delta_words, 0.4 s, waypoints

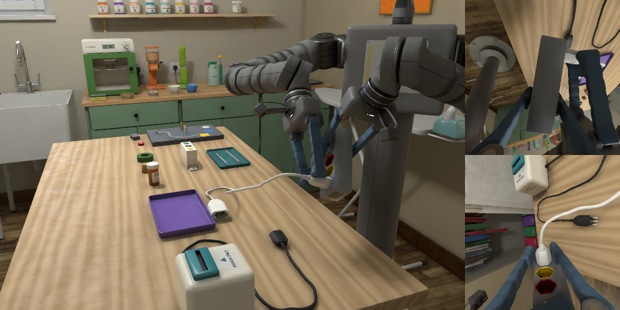R 161 299 720, 8 72 -69, -29 68 68, 33. L 223 277 795, -31 84 45, -95 -31 -7, 41. Camera 465, 0 33 94, 100 1 0

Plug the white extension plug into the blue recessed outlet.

R right 8 down 3 tipaway 0 close 33 L left 1 up 1 away 1 tipnear 1 cw 1 tipleft 1 close 10
